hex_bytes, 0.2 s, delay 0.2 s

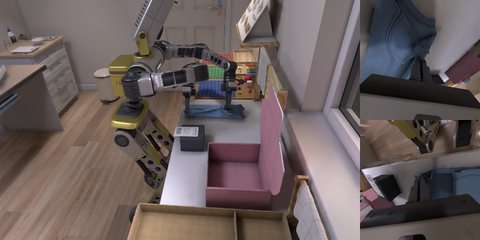R -6 758 1257, -9 85 -52, 11 53 84, 3. L 223 739 1254, -9 86 -51, 24 -48 -84, 4. Base. Camera 810, -3 55 83, 100 6 0

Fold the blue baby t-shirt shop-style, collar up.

7FF81D8368478097FCFFF8317A182D7847B67BEF1F800800800
